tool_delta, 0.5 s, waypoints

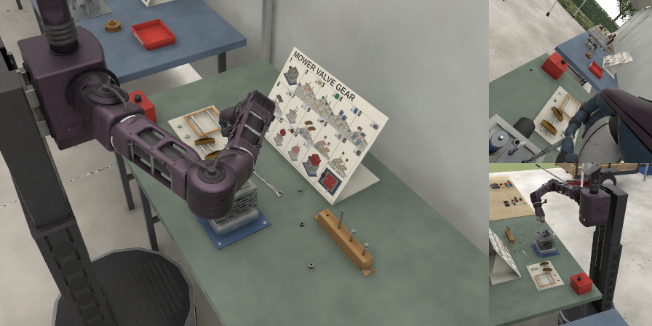R -32 828 934, -4 100 8, -51 -9 86, 0, tips 15 30 90, 16 44 92, 5 38 54, -8 35 48, -18 35 44. Base. Camera 1080, 1 70 71, 100 -1 0

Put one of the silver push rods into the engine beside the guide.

R499502507t501505498i500496498m500500500r500500500l500500500 B500500500
